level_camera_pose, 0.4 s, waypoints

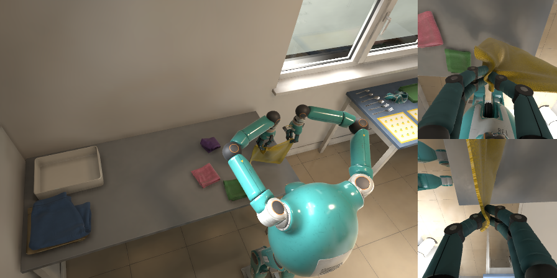R 568 1281 1114, 1 100 -1, -34 1 94, 0, tips 0 -7 145, 12 3 147, -12 3 147. L 399 1281 1057, -1 100 0, 94 1 34, 0, tips 0 10 145, 12 -6 147, -12 -6 146. Base. Camera 1567, 5 76 65, 100 -7 0
R642820529501600499466501594000t500500500i500500500m500500500 L600820514499600500594501534000t500500500i500500500m500500500 B500500500

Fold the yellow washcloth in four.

R643820527500600499466501594000t500529481i500476486m500474485 L600819513499600500594501534000t500471482i500524486m500523487 B436498499
